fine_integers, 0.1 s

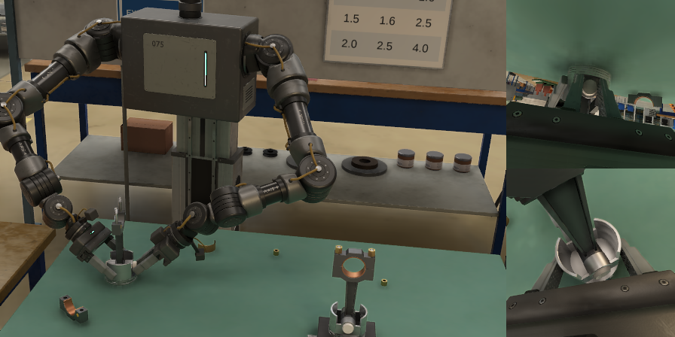R 518 -12 33, 3 82 -58, 100 -3 0, 80. L 503 36 34, 23 -72 -66, 95 31 0, 22. Camera 1977 725 969, -89 -24 -38, -28 96 4
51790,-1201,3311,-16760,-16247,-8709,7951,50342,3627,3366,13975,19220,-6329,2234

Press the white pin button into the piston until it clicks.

51821,-1192,3287,-16712,-16193,-8731,6606,50348,3542,3444,13976,19222,-6331,4034
